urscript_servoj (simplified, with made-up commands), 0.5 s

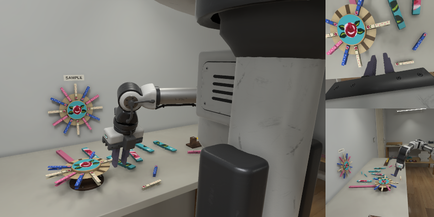R joints 64 99 -82 133 -94 82 66, 655 28 91, 30 3 -95, 9 -100 0, 20. Torso joints 617. Base. Camera 33 285 398, 81 -54 -20, -55 -83 2
servoj([1.1135, 1.7330, -1.4333, 2.3155, -1.6416, 1.4295, 1.1437])
rq_move(208)
set_torso([0.617])
set_base([0.000, 0.000, 0.0000])

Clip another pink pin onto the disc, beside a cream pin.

servoj([1.4548, 1.7267, -1.4406, 2.2699, -1.6445, 1.4231, 0.6158])
